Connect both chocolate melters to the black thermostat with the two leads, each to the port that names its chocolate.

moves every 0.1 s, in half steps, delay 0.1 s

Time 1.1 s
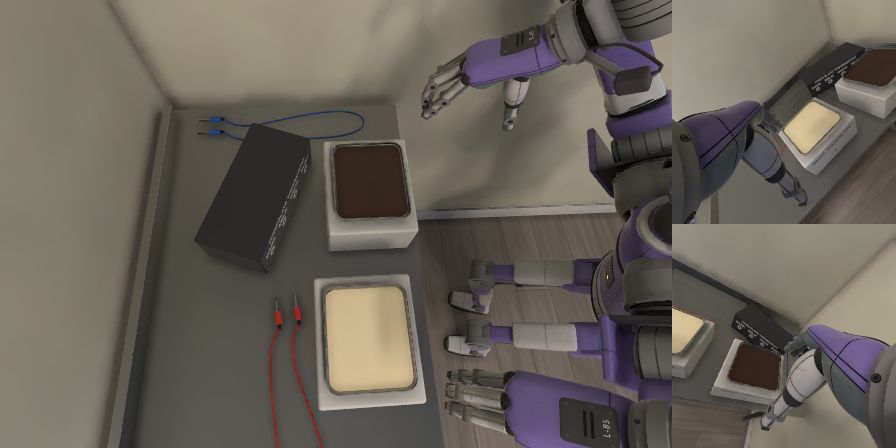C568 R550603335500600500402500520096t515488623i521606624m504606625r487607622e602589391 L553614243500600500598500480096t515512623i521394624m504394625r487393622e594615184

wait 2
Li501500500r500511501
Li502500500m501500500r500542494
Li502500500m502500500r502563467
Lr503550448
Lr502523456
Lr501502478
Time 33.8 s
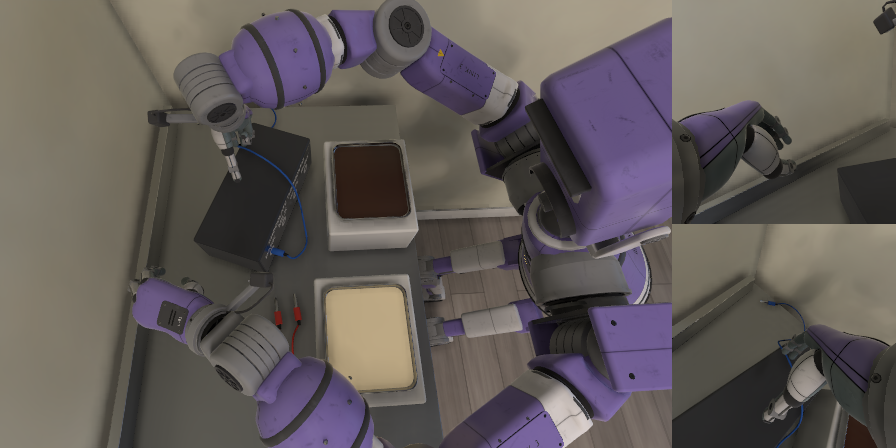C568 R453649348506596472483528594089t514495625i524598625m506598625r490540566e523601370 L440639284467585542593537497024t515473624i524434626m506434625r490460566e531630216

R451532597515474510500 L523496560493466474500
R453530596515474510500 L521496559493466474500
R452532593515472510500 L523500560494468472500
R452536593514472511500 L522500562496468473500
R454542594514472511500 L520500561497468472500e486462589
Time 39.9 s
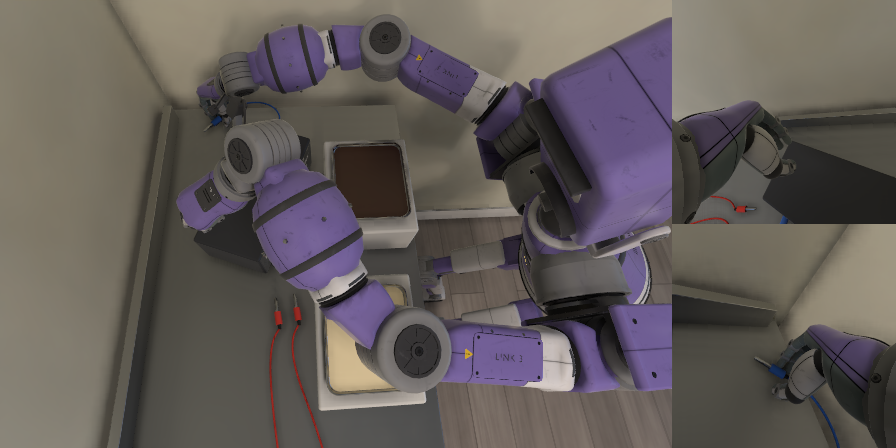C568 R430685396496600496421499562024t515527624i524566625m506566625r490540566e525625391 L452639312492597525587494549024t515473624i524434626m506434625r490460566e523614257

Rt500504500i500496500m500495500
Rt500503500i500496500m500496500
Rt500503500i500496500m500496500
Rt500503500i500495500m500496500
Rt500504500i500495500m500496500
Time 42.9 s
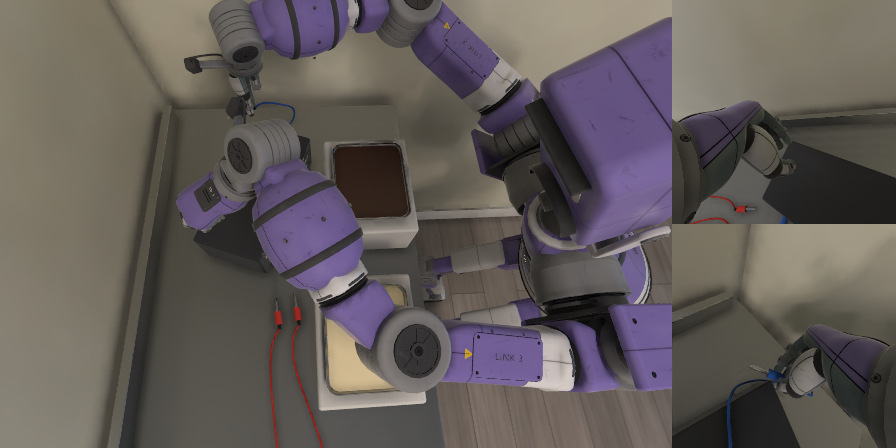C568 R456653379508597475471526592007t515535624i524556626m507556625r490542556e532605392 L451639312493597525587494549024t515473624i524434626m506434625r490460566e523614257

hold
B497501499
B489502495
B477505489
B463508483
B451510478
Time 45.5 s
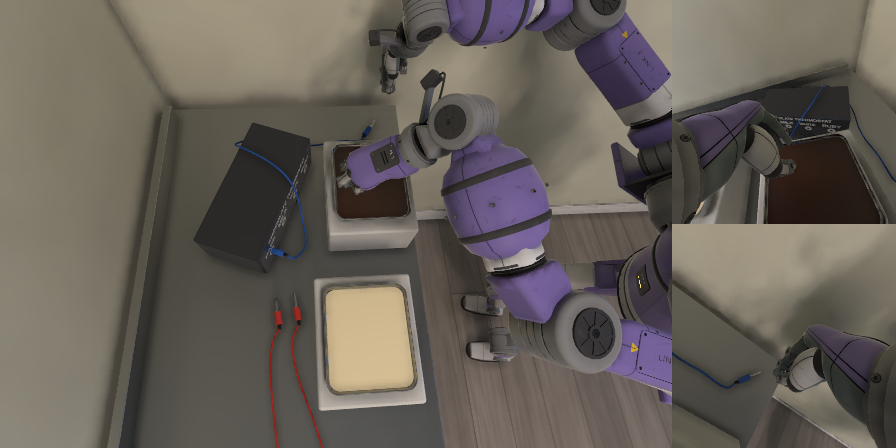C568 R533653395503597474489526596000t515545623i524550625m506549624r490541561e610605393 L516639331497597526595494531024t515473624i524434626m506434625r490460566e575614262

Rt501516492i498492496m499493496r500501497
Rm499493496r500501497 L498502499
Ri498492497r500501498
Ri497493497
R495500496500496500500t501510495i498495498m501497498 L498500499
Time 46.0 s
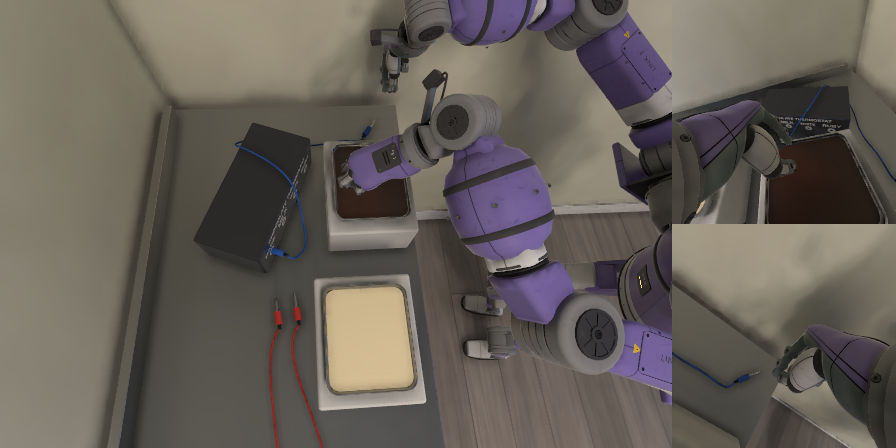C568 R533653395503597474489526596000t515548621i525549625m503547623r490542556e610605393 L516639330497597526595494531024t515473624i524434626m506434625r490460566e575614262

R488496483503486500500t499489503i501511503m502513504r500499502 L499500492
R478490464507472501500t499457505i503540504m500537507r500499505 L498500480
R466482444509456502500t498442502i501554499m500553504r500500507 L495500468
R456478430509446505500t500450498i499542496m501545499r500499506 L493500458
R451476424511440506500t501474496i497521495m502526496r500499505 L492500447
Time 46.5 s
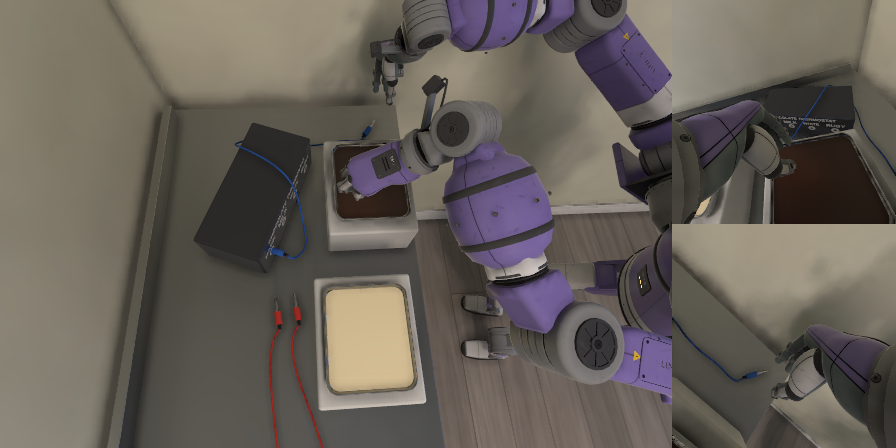C568 R528650387508598480467522592075t513503626i527595628m504591630r490542562e606604389 L515639326497597526595494531024t515473624i524434626m506434625r490460566e574615256

R452476422512438507500m502510497e483484468 L493500440
R454478424511440509500m501503498 L492500437
R454476426508440509500i499500500 L492500437
R453478425507440511500m500500499 L492500437
R454478426507440511500t500501500 L491500441e503500448
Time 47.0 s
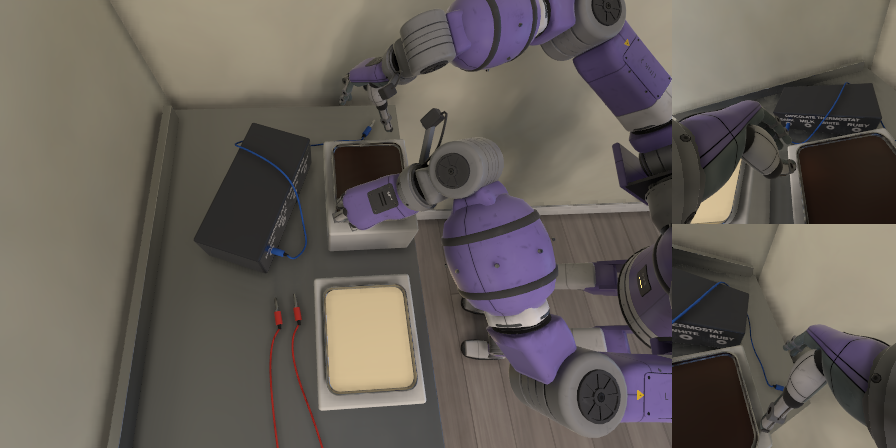C568 R516644368509599493423511563096t514486622i525607624m506607626r490540566e602602381 L513639311497597526595494531024t515473624i524434626m506434625r490460566e573617242

R454478424505440512500t501501501m501499500 L493500445
R459478430504444511500i499500500 L496498455
R468484445502456510500 L495500468
R476488463502468507500 L496500479
R487494481500484503500
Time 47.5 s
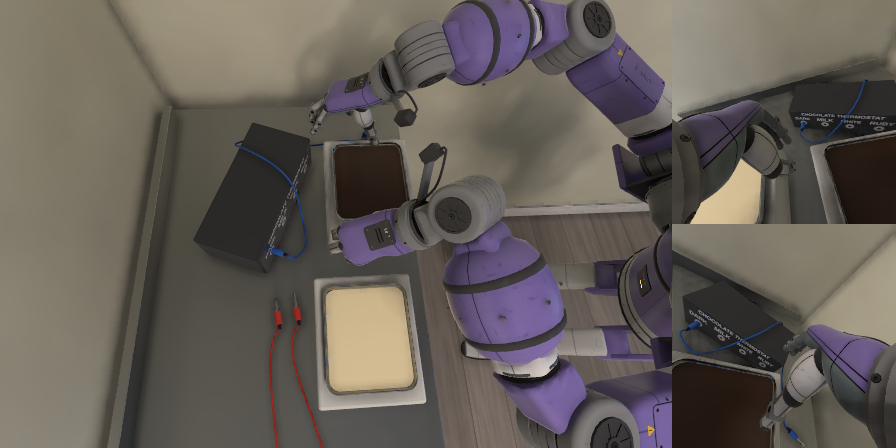C568 R506639351501600500402501521096t516488623i524606624m507606625r490540566e597604376 L512639299497597526595494531024t515473624i524434626m506434625r490460566e574618233

R497498495499494502500
hold
hold
B501501500
B504504499
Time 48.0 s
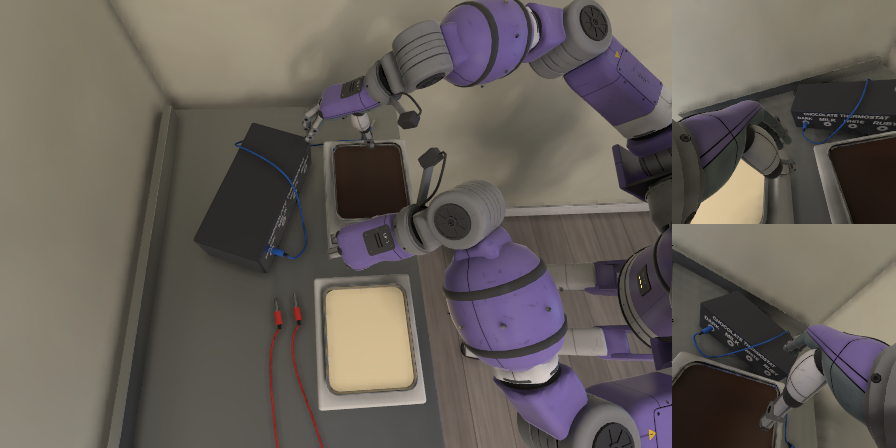C568 R505639350500600500401500516096t516488623i523606624m507606625r490540566e597604376 L512639298497597526595494531024t515473624i524434626m506434625r490460566e574618233

B508509497
B513515494
B518520492
B522526490
B526530489
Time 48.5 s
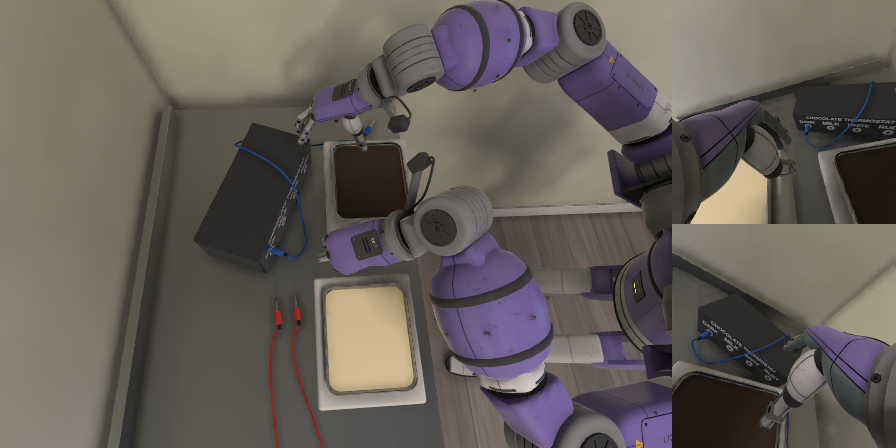C568 R500639347500600500402500518096t516488623i523606624m507606625r490540566e593604372 L507639296498597526595494530024t515473624i524434626m506434625r490460566e567618230

B529533487
B532536486
B533537485
B533538485
B532537486
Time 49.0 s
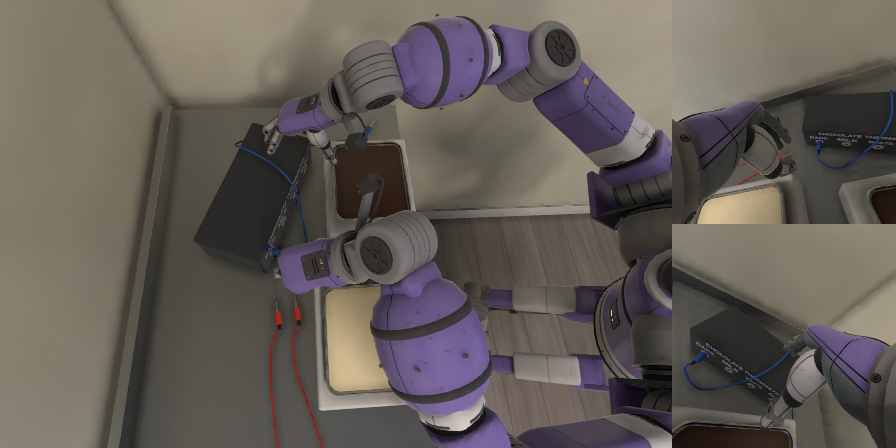C568 R484639340500600500403500523096t516488623i523606624m507606625r490540566e576604358 L488639288499597526597494525024t515473624i524434626m506434625r490460566e543618218

L500500500 B531536487
B529534487
B526530488
B522526490
B519521492
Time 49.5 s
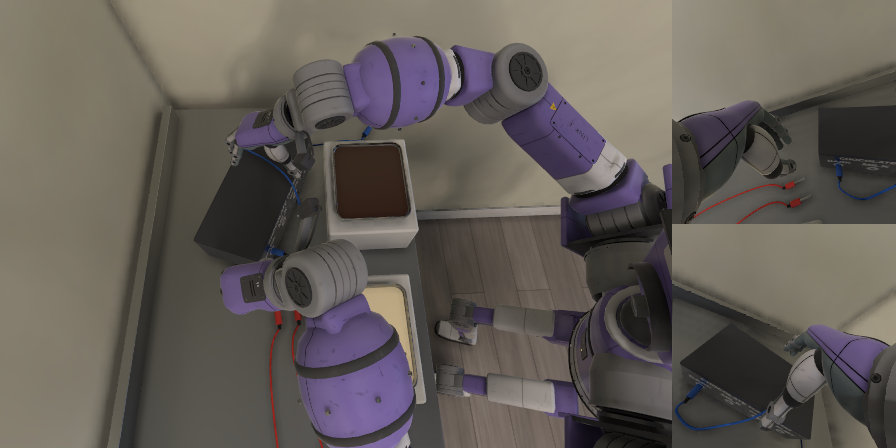C568 R469639333500600500404500527096t516488623i523606624m507606625r490540566e563604348 L470639281500597526598494520024t515473624i524434626m506434625r490460566e523618209

B515517493
B509511496
B504505498
hold
hold
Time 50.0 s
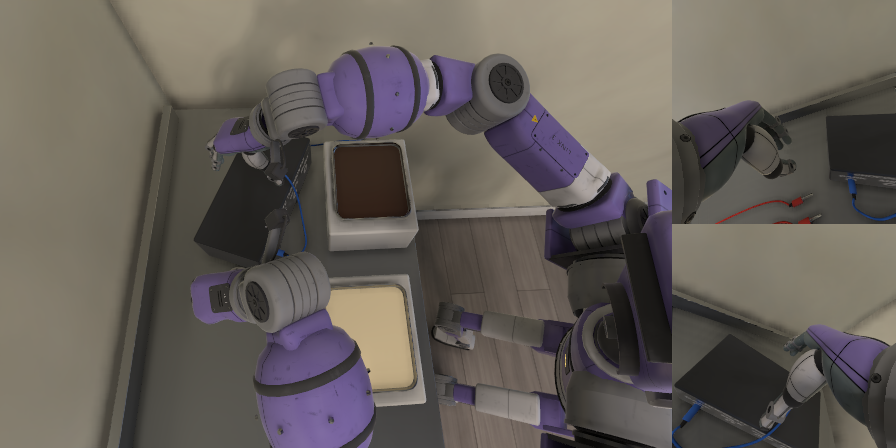C568 R464639331500600500404500529096t516488623i523606624m507606625r490540566e559604345 L464639279501597526598494519024t515473624i524434626m506434625r490460566e517618207

hold
hold
hold
hold
R490520500
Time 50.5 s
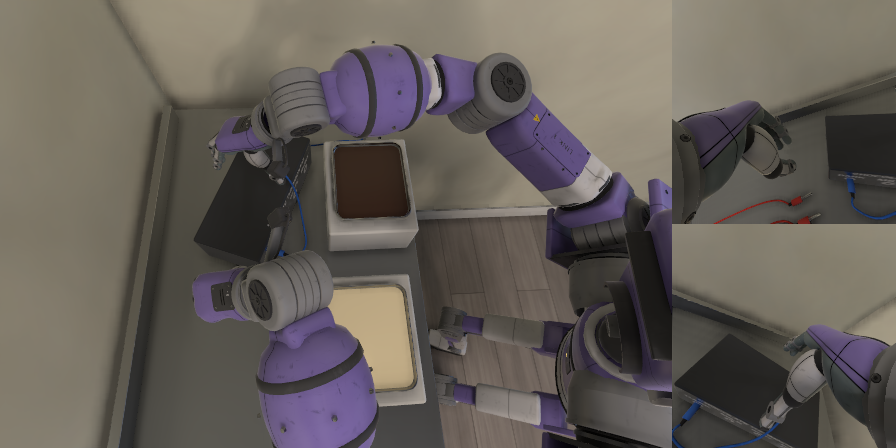C568 R464639331500600500404500529096t516488623i523606624m507606625r490540566e559604345 L464639280501597526598494519024t515473624i524434626m506434625r490460566e517618207

R480542499
R478558498
R484554500
R493534499
R497512500
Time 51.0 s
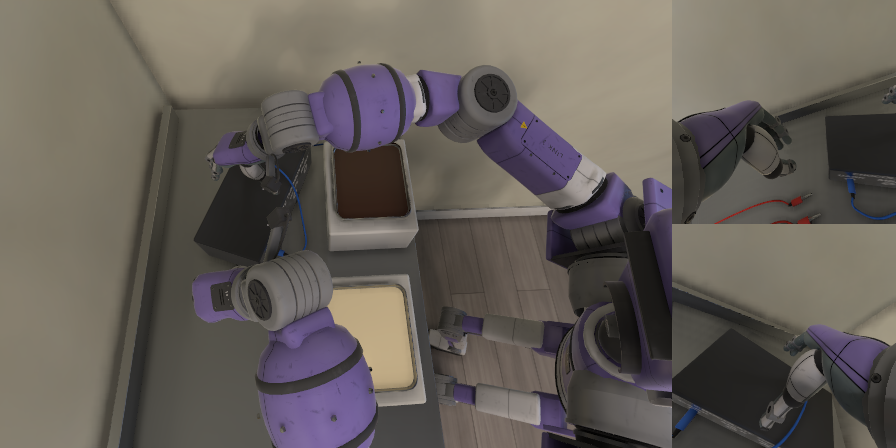C568 R460650331500600500404500529096t516488623i523606624m507606625r490540566e556609345 L464639280501597526598494519024t515473624i524434626m506434625r490460566e517618207

hold
hold
R501518506
R503536513
R507546526500502500500
R511540537e518512528
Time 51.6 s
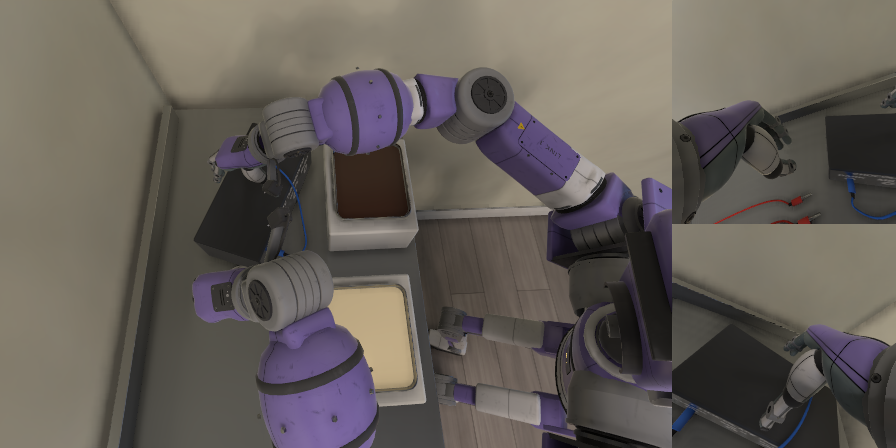C568 R460655333500600500404500529096t516488623i523606624m507606625r490540566e557612347 L464639280501597526598494519024t515473624i524434626m506434625r490460566e517618207

R517526552e523506532
R521510566
R523500573
R524500574
R523500573
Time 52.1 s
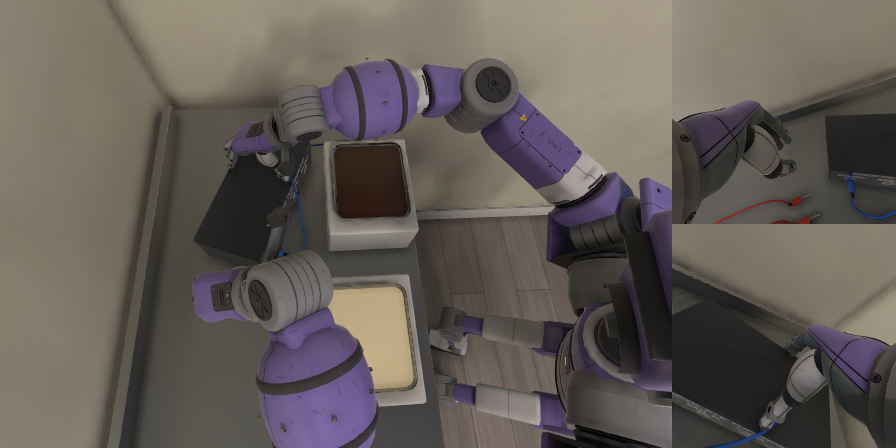C568 R465659348500600500405500530096t516488623i523606624m507606625r490540566e563615356 L464639280501597526598494519024t515473624i524434626m506434625r490460566e517618207

R523500573
R523500573e525506526
R523500573e525504523
R522498575e520502519
R523502570m499500500
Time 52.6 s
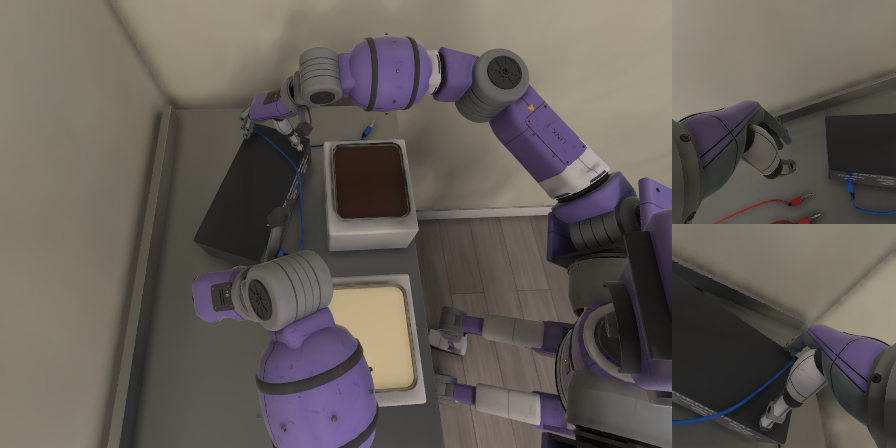C568 R471659367500600500404500530096t516488623i523606624m507606626r490540566e570616363 L464639280501597526598494519024t515473624i524434626m506434625r490460566e517618207

R528508567
R536516560
R539520547
R537522533
R523514516
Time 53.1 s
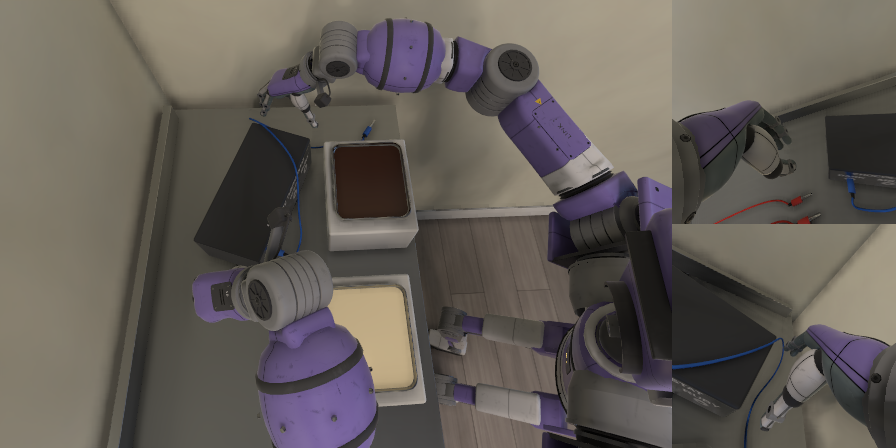C568 R479662382500600500405500530096t515487623i523606624m506606626r490540566e578620369 L464639280501597526598494519024t515473624i524434626m506434625r490460566e517618207

R509506505
hold
hold
R500480500t500503501i500497501m500498500
R504462501498506499500t500508501i500492501m500492499
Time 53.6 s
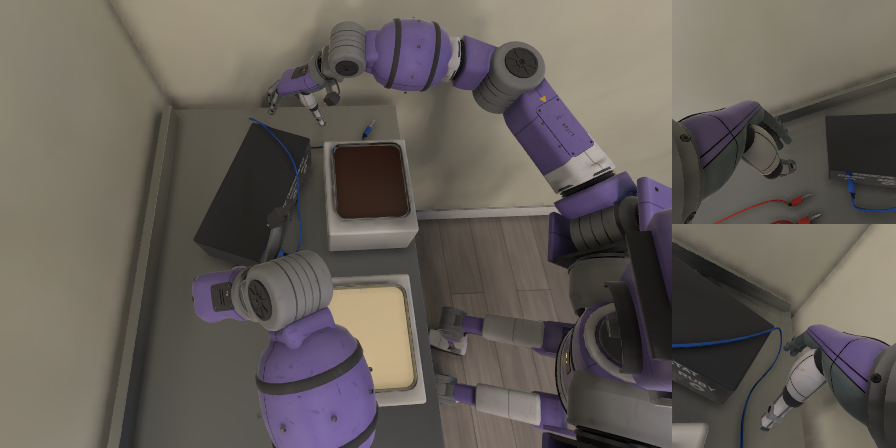C568 R481663383500600500405500530096t515488623i523606624m506606626r490540566e579620370 L464639280501597526598494519024t515473624i524434626m506434625r490460566e517618207

R519460502498524496500t500512501i500489501m500489500
R537474505496544492500t500512500i500488500m500488500e519470502
R546490507494554492500t499512500i500489500m500487500e523476506
R549498509494556492500t499513500i500488500m500488500e521484506
R549506509492554491500t500514500i500488500m500488500e515486504
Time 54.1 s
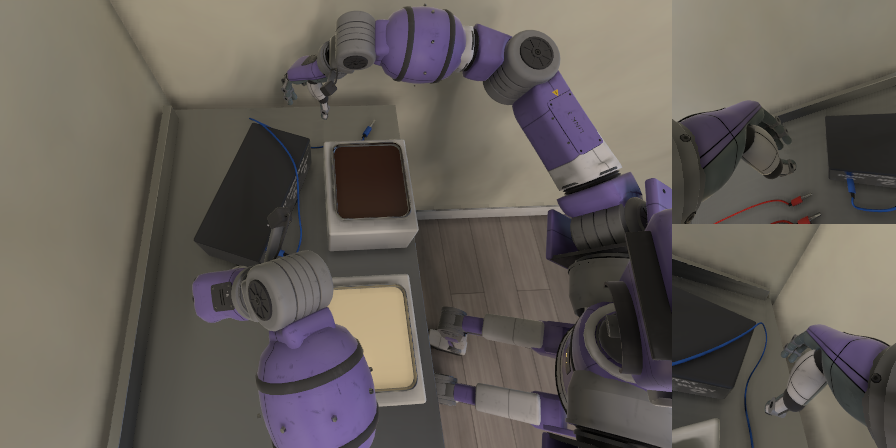C568 R490657384504600495421506561065t515507624i523587625m506587625r490540566e583614371 L464639280501597526598494519024t515473624i524434626m506434625r490460566e517618207

R549504506491556492500t500512500i500488500m500488500
R549504506489556494500t500502500i500499500m500499500
R551504508491556495500t501509499i500496499m500496499r500500498
R551506508491558495500t500502500i500497500m501497500r500499500
R549506506490556497500t500501500i500499500m500499500r500500501
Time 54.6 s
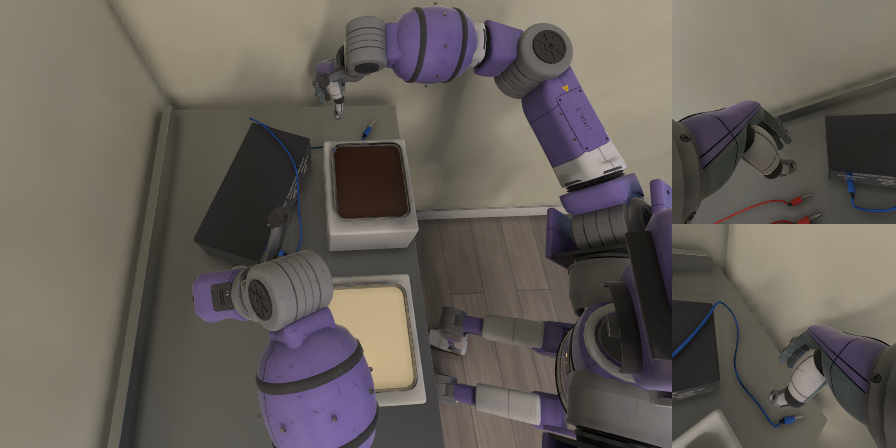C568 R503658386504599485460516590041t515520624i523576625m506576625r490540565e587613372 L464639280501597526598494519024t515473624i524434626m506434625r490460566e517618207

R551506508490556497500t500507499i500495500m500495499r500500499
R551508508488556498500t499500500i500499500m500498500r500501500e518498507
R551512508488556498500t500506499i500496499m500496499r500500499e522500508
R552518506489556501500t500496501i500501500m500501501r500500501e522504511
R552524506490556502500
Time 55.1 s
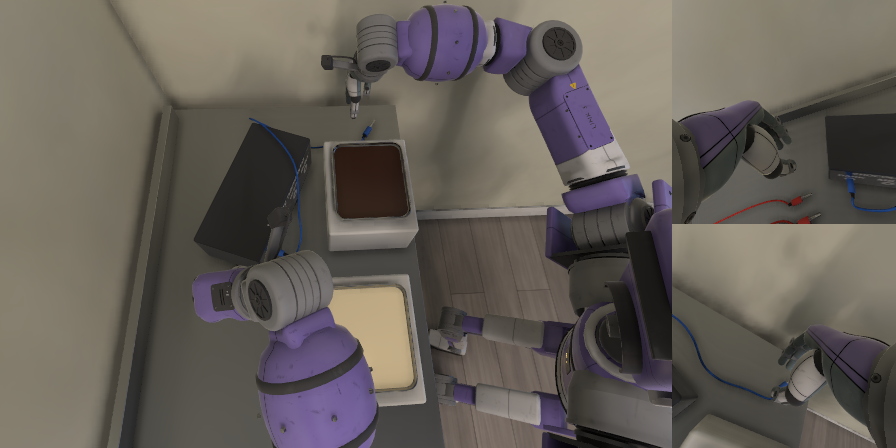C568 R515661387494597475507525596035t515523624i523572625m506573625r490540565e592613375 L464639280501597526598494519024t515473624i524434626m506434625r490460566e517618207

R552528506490556502500
R552532506490556502500
R547532505492552504500
R537538505493540505500
R524538502495524503500
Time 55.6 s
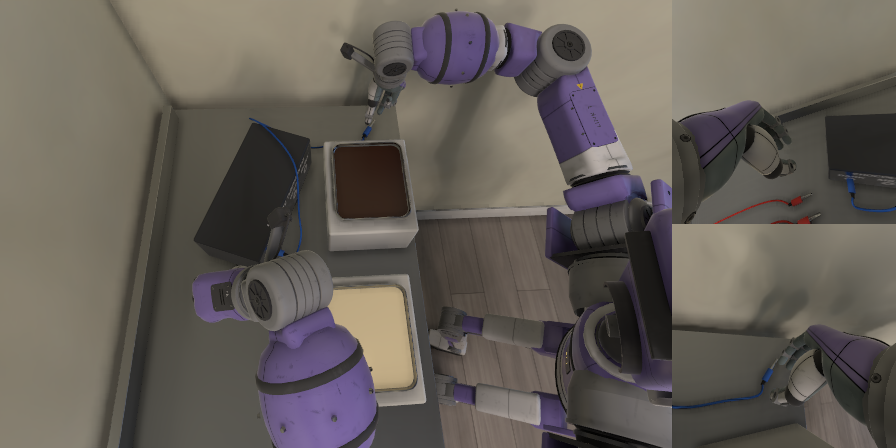C568 R527669389479594474548533582040t515519625i523574625m506574625r490540566e600618378 L464639280501597526598494519024t515473624i524434626m506434625r490460566e517618207

R512526502497512500500
hold
hold
hold
R503520490504500498500
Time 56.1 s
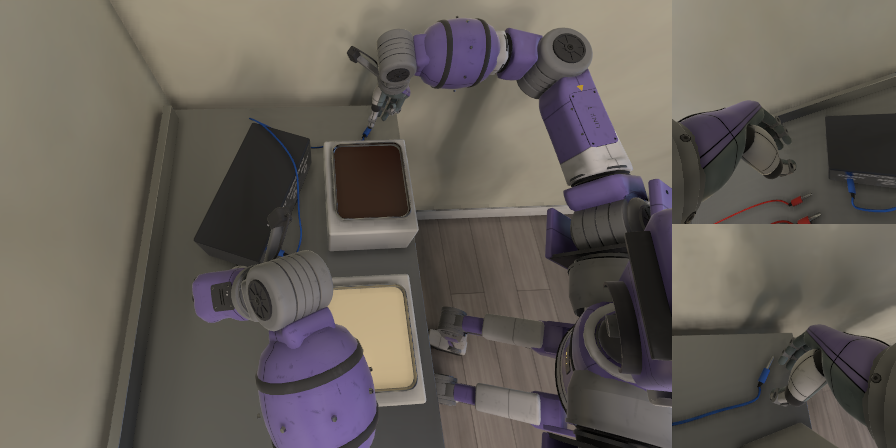C568 R528672389477594474552534578040t515519625i523574625m506574625r490540566e601620379 L464639280501597526598494519024t515473624i524434626m506434625r490460566e517618207

R508538481505500497500e502506501
R505546484e502506501
R502542494
R497532503
R496518507
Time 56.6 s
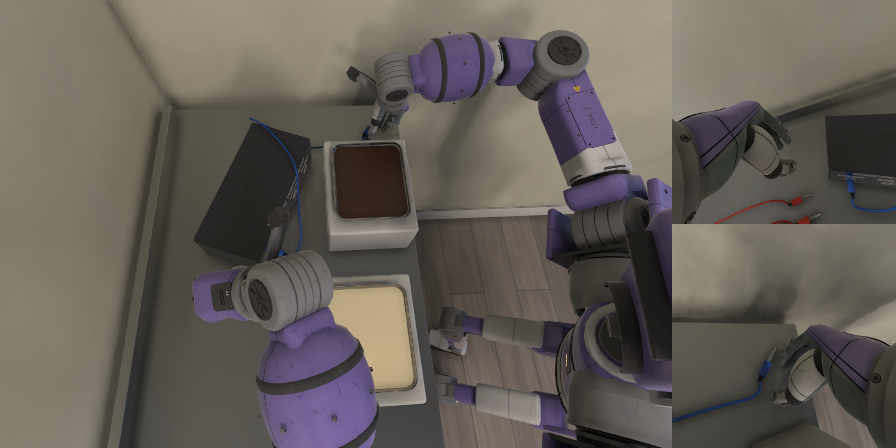C568 R529682386479595477552531579040t515519625i523574625m506574625r490540566e601622379 L464639280501597526598494519024t515473624i524434626m506434625r490460566e517618207

R486506514
R479502519
R474500520
R472500516
R470500512
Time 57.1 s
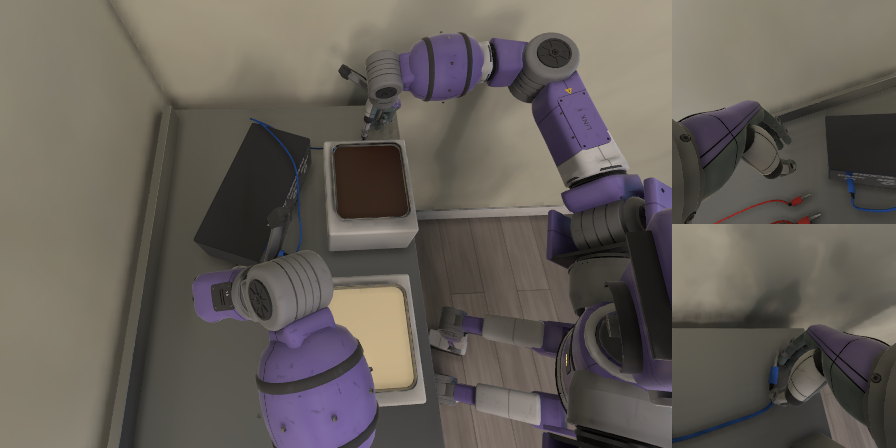C568 R525683390479595476552532579040t515519625i523574625m506574625r490540566e597622378 L464639280501597526598494519024t515473624i524434626m506434625r490460566e517618207

R469500506
R469498503502490501500
R470498499502478501500
R474500494500466500500
R478500489500458500500e497496497
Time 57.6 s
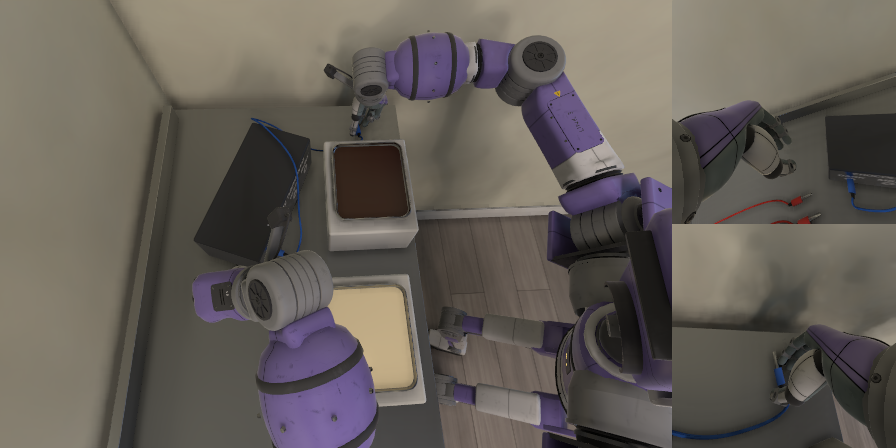C568 R517682391482595474541531586040t515519625i523574625m506574625r490540566e590622376 L464639280501597526598494519024t515473624i524434626m506434625r490460566e517618207

R480500486500452500500e501490498
R481500485500452500500e503494500
R484500482500452500500
R488502480500456500500
R491500485502472501500
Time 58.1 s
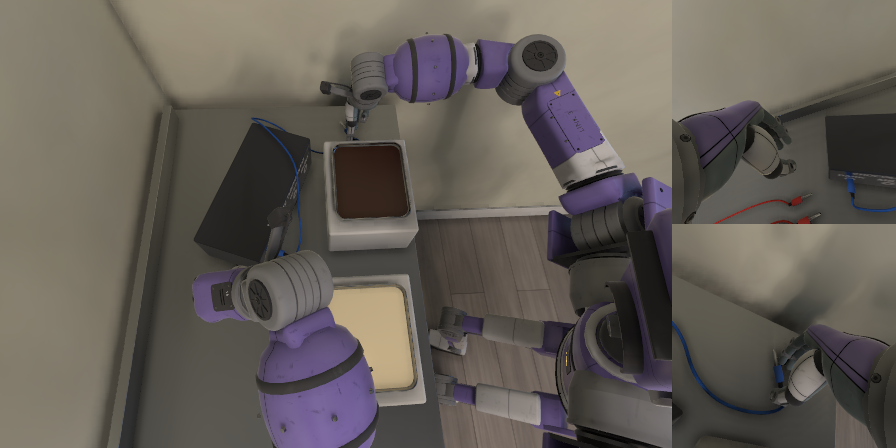C568 R513683386495595469503531595040t515519625i523574625m506574625r490540566e590621376 L464639280501597526598494519024t515473624i524434626m506434625r490460566e517618207

hold
R500498500499498502500
hold
hold
hold
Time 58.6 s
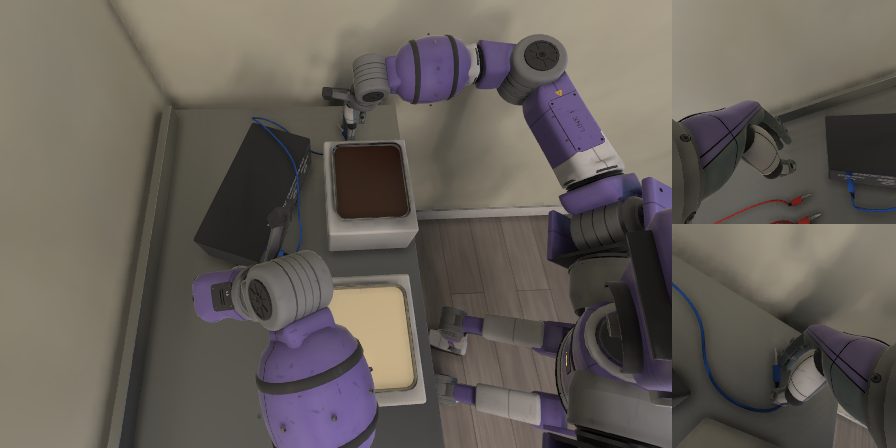C568 R512682386495595469498531595040t515519625i523574625m506574625r490540566e591621376 L464639280501597526598494519024t515473624i524434626m506434625r490460566e517618207

hold
hold
R501500498501514498500
R503500497503526500500
R501500496503532500500
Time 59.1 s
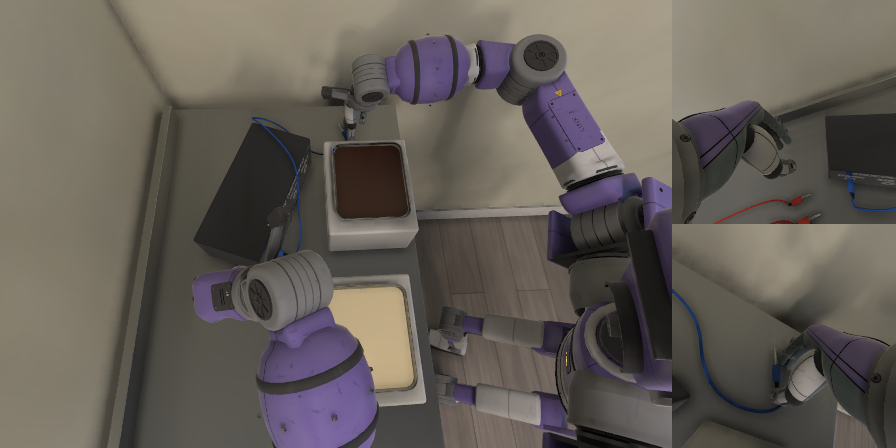C568 R513682385493595470506531595040t515519625i523574625m506574625r490540566e590621376 L464639280501597526598494519024t515473624i524434626m506434625r490460566e517618207

R501500496501532498500
R499500494501532498500
R499502494503532500500
R499502494504534498500
R497502495507532498500e477490487
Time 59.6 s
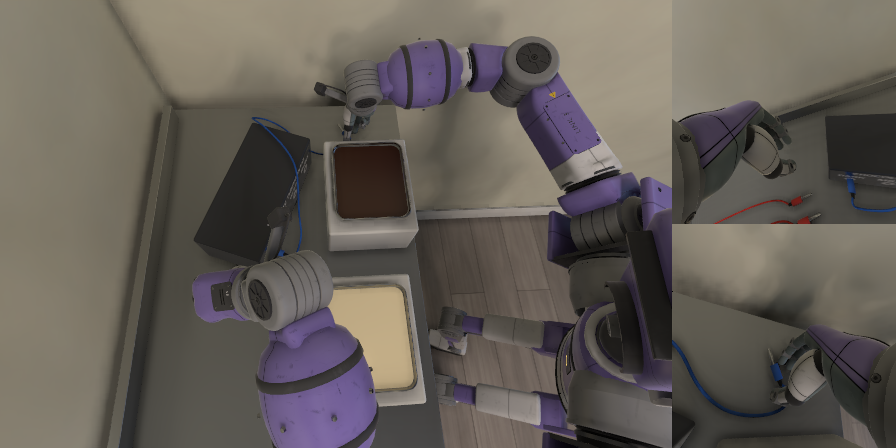C568 R512683384485596475534528590040t515519625i523574625m506574625r490540566e586621374 L464639280501597526598494519024t515473624i524434626m506434625r490460566e517618207

R495502493511532496500
R495502491515532491500
R495502491516532490500
R495504493516532490500
R494504495514532489500
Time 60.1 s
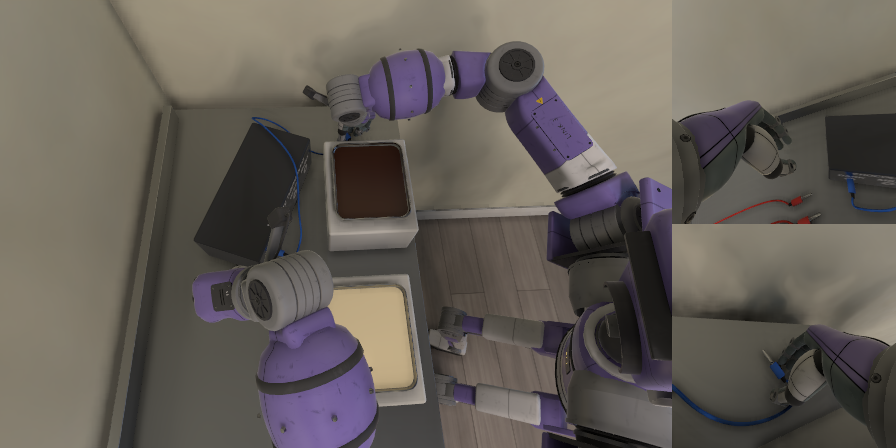C568 R511683383486598489557517581040t515519625i523574625m506574625r490540566e579619370 L464639280501597526598494519024t515473624i524434626m506434625r490460566e517618207

R494504495514534486500
R494506495514532486500
R494506498513530487500
R497504500508520491500
hold
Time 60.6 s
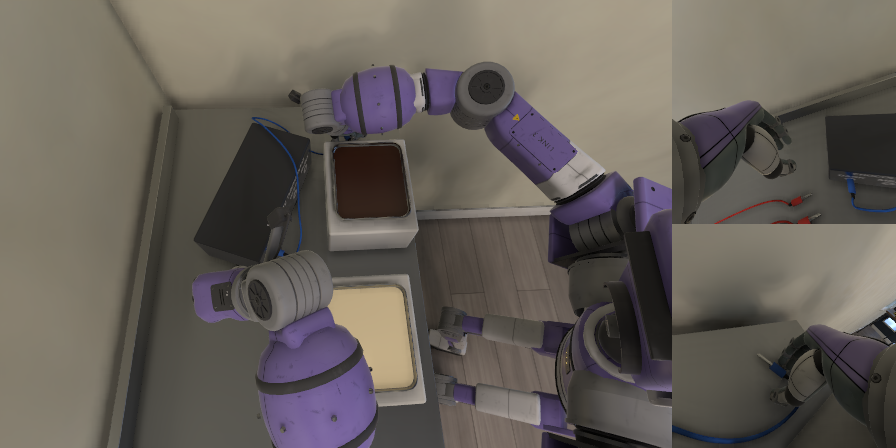C568 R510684383497600504579500562040t515519625i523574625m506574625r490540566e565623360 L464639280501597526598494519024t515473624i524434626m506434625r490460566e517618207

hold
hold
R502498501500504500500t500506500i500496500m500495500
R503496503500510500500
R507498504t500506500i500496500m500495500
R506500505t500504500i500496500m500496500
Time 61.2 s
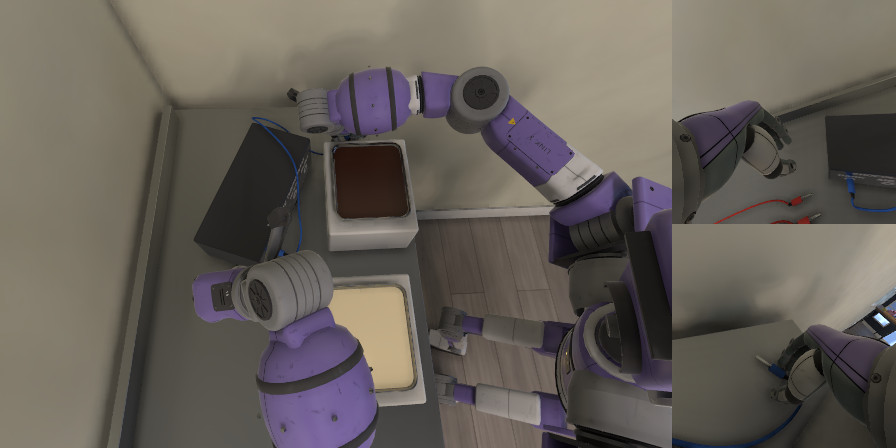C568 R511684383498600504582499558031t515524625i523571625m506570625r490540566e564623359 L464639280501597526598494519024t515473624i524434626m506434625r490460566e517618207

R506504505t500502499i501500500m500499499
R505506504t500507498i500497499m500496498r500500499
Rt500501500i501500500m500499500r500500501
Rt500506499i500497500m500497500r500500499
Rt501510497i499495499m500495499r500500497
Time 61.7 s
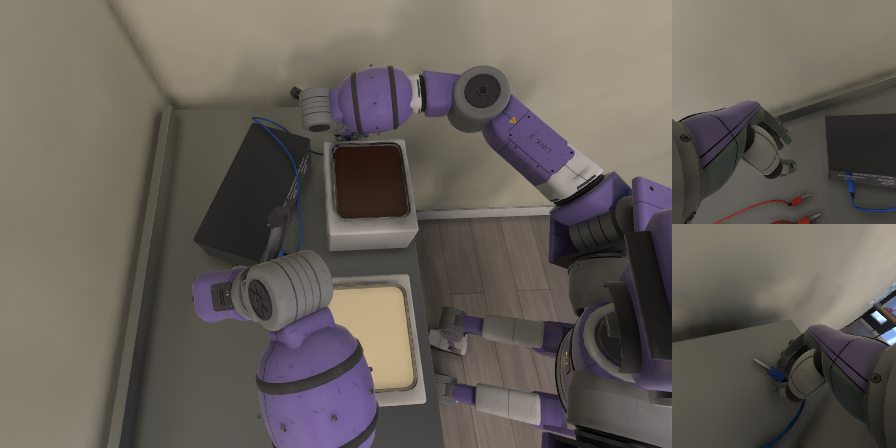C568 R512685384498600504582499558022t515530624i524568625m506566625r490540566e565623360 L464639280501597526598494519024t515473624i524434626m506434625r490460566e517618207

Rt501514496i499492499m500493498
Rt499497502i500500501m500500501r500500501
Rt499490503i500504501m500498502r500500503
Rt500495502i500501500m500501501r500500502
R500502500t501505499i500496499m500497499r500500498
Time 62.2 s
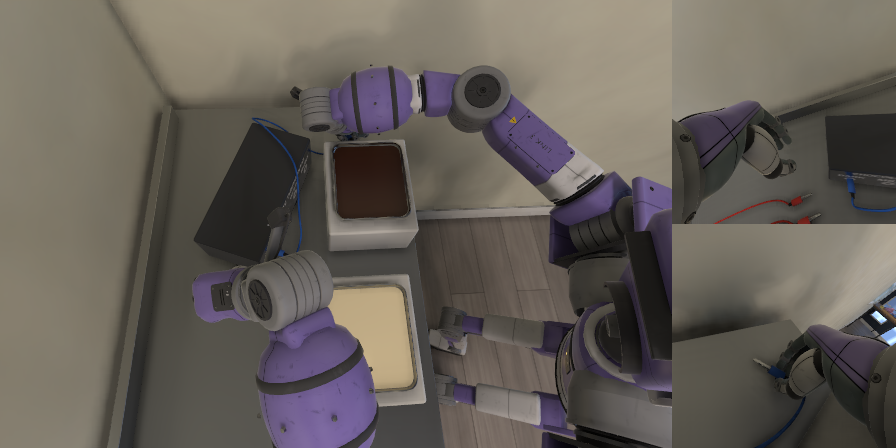C568 R512685384498600504582499558018t515531624i523566625m506561625r490540566e565623360 L464639280501597526598494519024t515473624i524434626m506434625r490460566e517618207

Rt501509498i500494499m500497499r500500497
Rr500500497
Ri500497500r500500497
R500502500t500504499r500500497
Ri499497499m500498499r500500497
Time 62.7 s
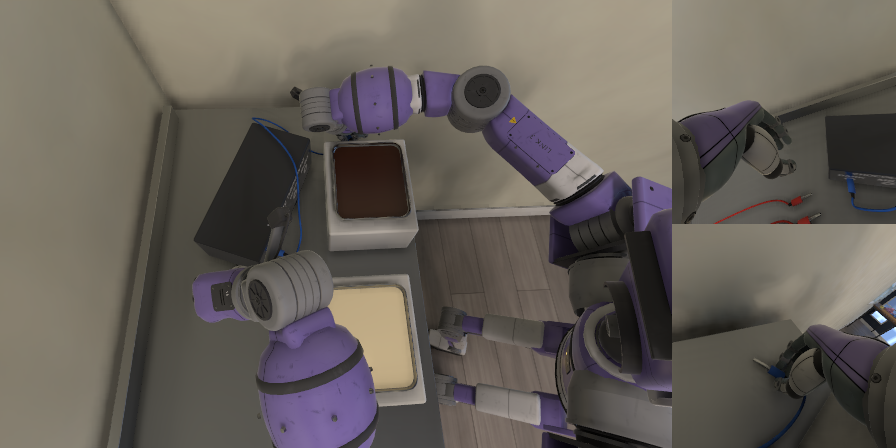C568 R512685384498600504582499558009t516536623i524562625m506559624r490540561e565624360 L464639280501597526598494519024t515473624i524434626m506434625r490460566e517618207

Rt500505499i499496499r500501497
Rr500501497
hold
Rm500497499r500501498
hold
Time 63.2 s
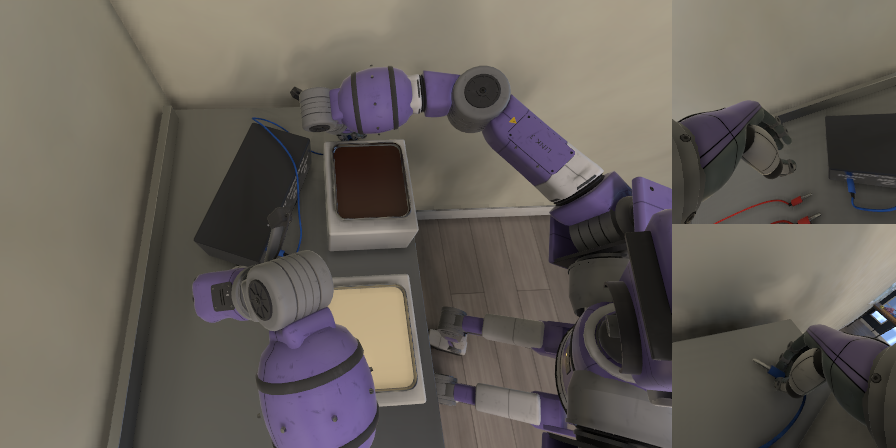C568 R512685384498600504582499558009t515537624i523562625m506559624r490542556e565624360 L464639280501597526598494519024t515473624i524434626m506434625r490460566e517618207

Rt500505498r500501499
hold
R500498500t501508498i499495499m500496499
R500480500t501514495i499492498m500493498r500500501 L502500504500498500500
R499458502499496502500t502518494i499490497m499492497 L504500511
R499444502498480506500t502518493m499491496 L507500516500496500500
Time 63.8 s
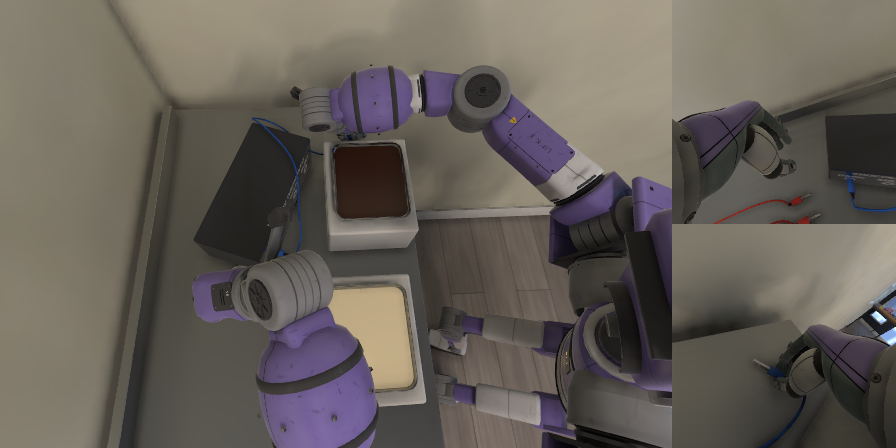C568 R512683384498600504581500558007t515537623i523561625m507558625r490543556e566622361 L464639280501597526598494519024t515473624i524434626m506434625r490460566e517618208

R499448504495460506500t502519493i498490497r500501499 L511500522500492500500
R498462506492448506500 L513500529500490500500
R496476505491442508500e553478533 L515500535500490500500
R496484505489440507500e554482532 L516500537500488500500
R496486505491440505500e550488528 L516500537500488500500
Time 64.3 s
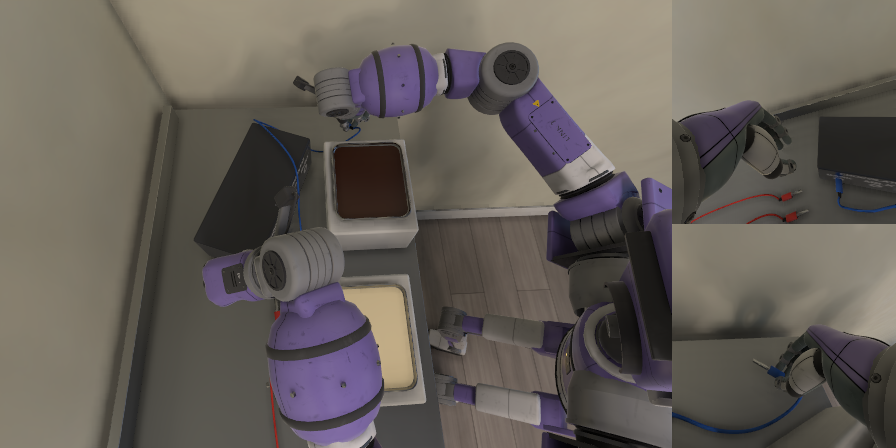C568 R511673385492600497557507582006t516538623i523561626m506557624r490543556e575616367 L467639286499597526597494525024t515473624i524434626m506434625r490460566e517617213

R495486506489442504500 L515500533500490500500
R493486505489440504500 L511502527500492500500
R493484505487440503500 L508498519500494500500
R493486505489440501500 L505500512500496500500
R493486505487440500500 L503500505
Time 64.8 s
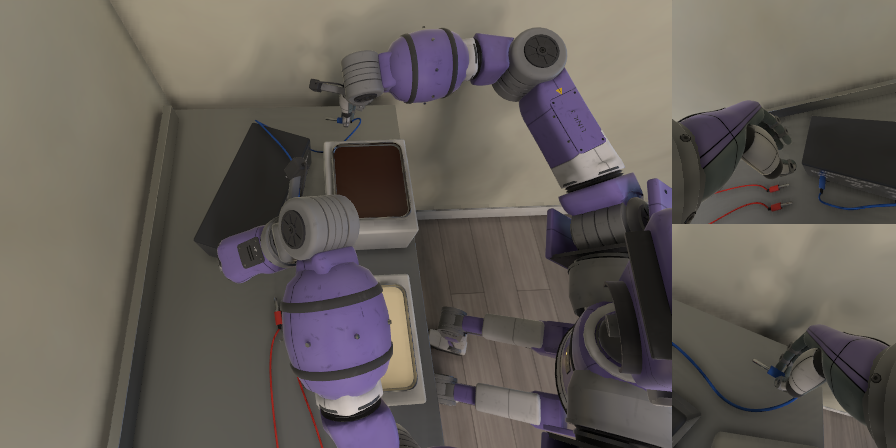C568 R510669385495598482503518598006t516538623i523561626m506557624r490544556e588616374 L470639294497597526594494534024t515473624i524434626m506434625r490460566e519615222

R493486505488440498500e524500509
R493486505488440498500 L500500500
R492486504488440495500
R492488504489442494500
R490488502491442495500
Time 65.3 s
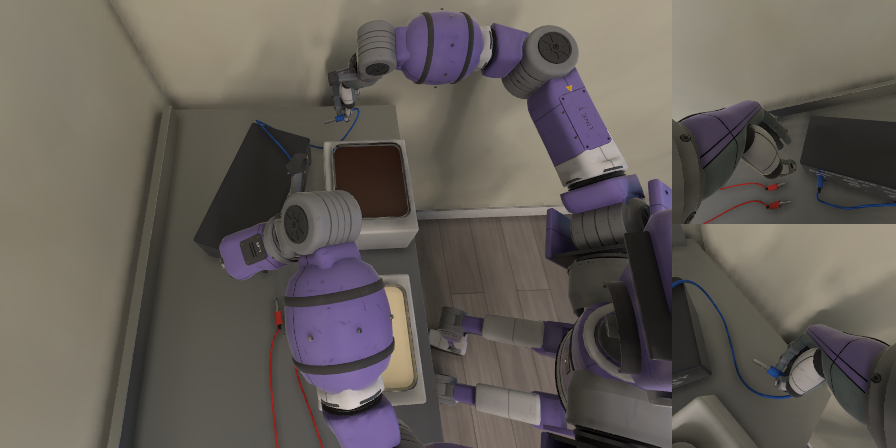C568 R508665386509596473454528584006t516538623i523561626m506557624r490544556e591616375 L471639294497597526594494534024t515473624i524434626m506434625r490460566e519616223

R492488501493450496500
R494492501495464496500
R499496502497480497500
hold
hold
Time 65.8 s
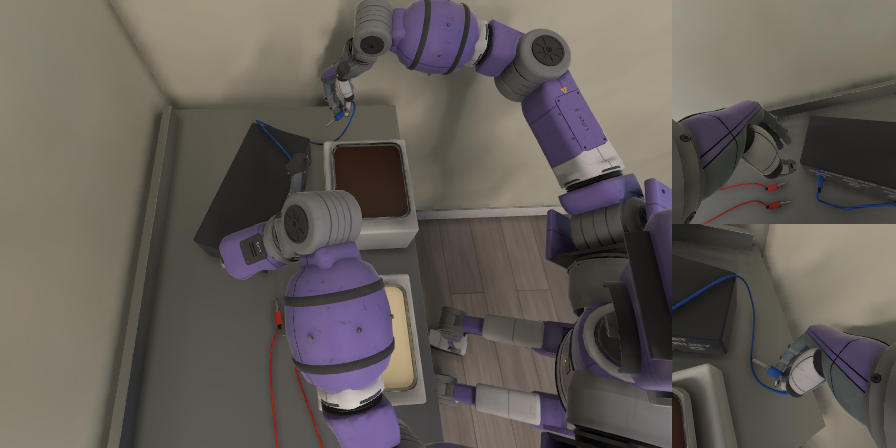C568 R507663387521594473431534564006t516538623i523561626m506557624r490544556e589617374 L470639294497597526594494534024t515473624i524434626m506434625r490460566e519616223

hold
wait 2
B499500500
B491500497
B476499493
B460499488
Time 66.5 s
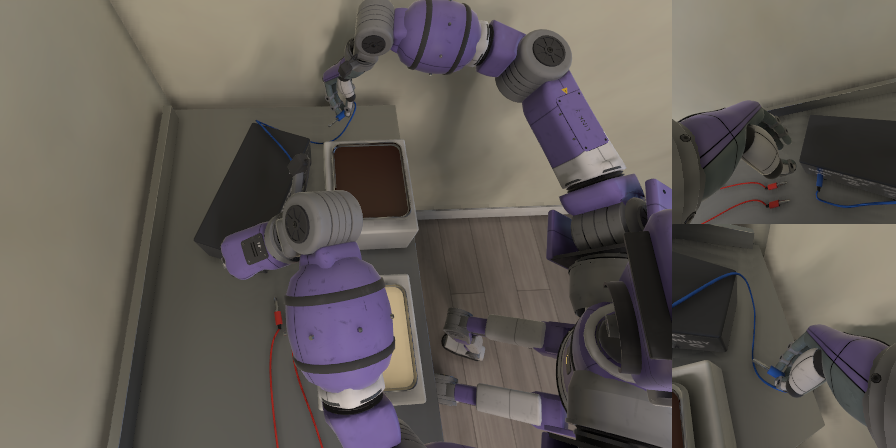C568 R511664387521594472432534564006t516538623i523561626m506557624r490544556e594617374 L473640295498597526594494533024t515473624i524434626m506434625r490460566e522616223

B448499485
B444499483
B446499484
B455499487
B471500491
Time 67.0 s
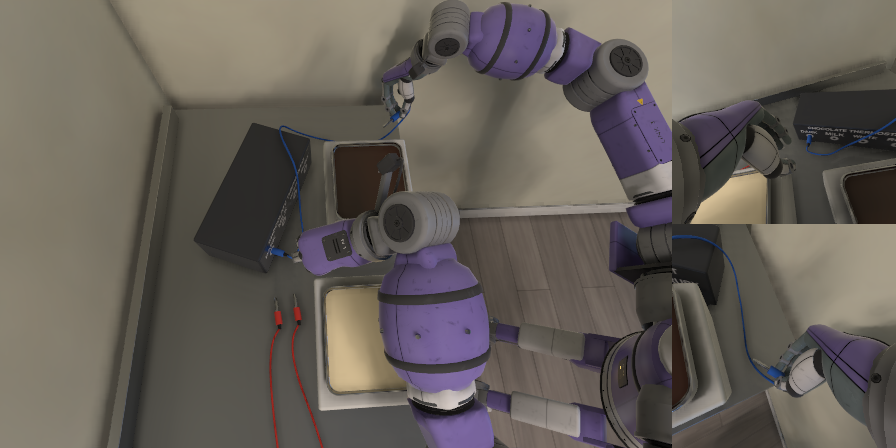C568 R543663386519594472435534568006t516538623i523561626m506557624r490544556e620617370 L501639296498597526596494528024t515473624i524434626m506434625r490460566e542616222

B487500496
hold
hold
hold
hold
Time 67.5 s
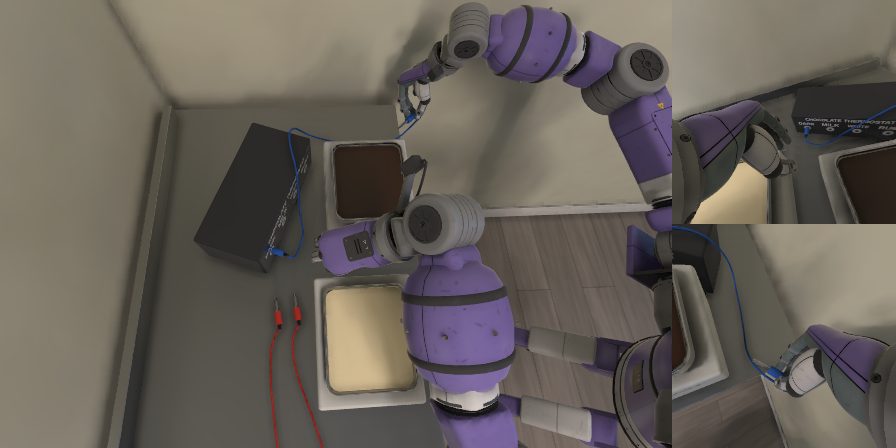C568 R549663386519594471435534569006t516538623i523561626m506557624r490544556e630617368 L505639297499597526596494528024t515473624i524434626m506434625r490460566e549616221

R501498498
hold
hold
hold
hold
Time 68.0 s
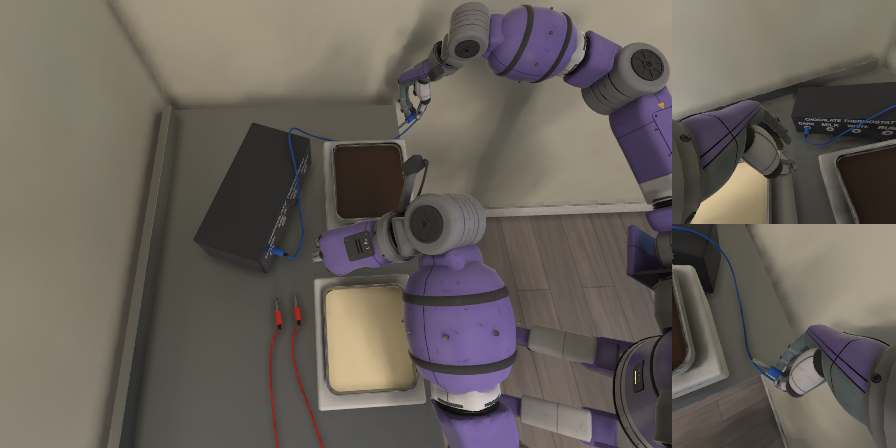C568 R549663386519594471435534569006t516538623i523561626m506557624r490544556e629617368 L506639296499597526596494527024t515473624i524434626m506434625r490460566e549616221

R503500500502498501500 L500500500500498500500
R513504500506492505500 L498504506502492501500
R526506500513484513500 L494506513503482505500
R541510500516472521500 L492510522505468509500
R552514496518462528500 L490512531507458511500
